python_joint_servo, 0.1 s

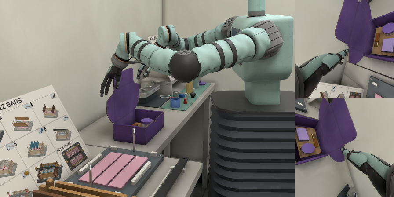R joints 54 51 -41 126 101 -138 111, 428 -186 1022, -16 -21 -96, 98 6 -17, 18, tips 57 74 73, 26 103 96, 5 108 103. L joints 68 48 -52 94 88 -89 33, 561 147 1020, 4 27 -96, -72 68 16, 9, tips 57 -75 73, 25 -98 100, 5 -95 108. Torso joints 297. Base. Camera 359 1363 1335, 6 -96 -26, -100 -6 -1
right.servo_j([0.950, 0.893, -0.722, 2.201, 1.759, -2.415, 1.935])
right.gripper.move(0.018)
right.move_thumb(0.057, 0.074, 0.073)
right.move_index(0.026, 0.103, 0.096)
right.move_middle(0.005, 0.108, 0.103)
left.servo_j([1.189, 0.835, -0.906, 1.637, 1.532, -1.551, 0.583])
left.gripper.move(0.009)
left.move_thumb(0.057, -0.075, 0.073)
left.move_index(0.025, -0.098, 0.100)
left.move_middle(0.005, -0.095, 0.108)
torso.move(0.297)
base.move(0.000, 0.000, 0.000)

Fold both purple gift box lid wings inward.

right.servo_j([0.919, 0.850, -0.666, 2.135, 1.691, -2.419, 1.780])
right.gripper.move(0.023)
right.move_thumb(0.058, 0.073, 0.073)
right.move_index(0.027, 0.105, 0.094)
right.move_middle(0.004, 0.113, 0.100)
left.servo_j([1.206, 0.809, -0.914, 1.617, 1.514, -1.552, 0.575])
left.gripper.move(0.022)
left.move_thumb(0.058, -0.074, 0.073)
left.move_index(0.026, -0.106, 0.095)
left.move_middle(0.005, -0.112, 0.100)
torso.move(0.298)
base.move(0.000, 0.000, -0.001)
